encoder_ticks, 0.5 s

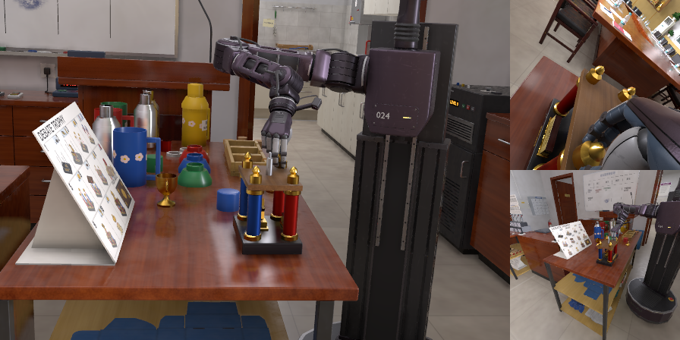R joints 111 72 -117 135 57 -61 65, 426 -210 928, -1 0 -100, 99 15 -1, 16, tips 9 24 104, 21 53 105, 4 51 104, -8 33 49, -18 34 44. Torso joints 610. Base. Camera 1763 229 1245, -91 -34 -23, -36 93 5
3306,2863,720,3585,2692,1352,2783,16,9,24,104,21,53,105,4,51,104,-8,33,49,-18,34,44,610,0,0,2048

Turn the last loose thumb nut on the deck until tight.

3326,2827,683,3604,2641,1292,2934,25,9,19,104,21,58,105,4,57,104,-8,33,50,-18,34,44,613,0,0,2048
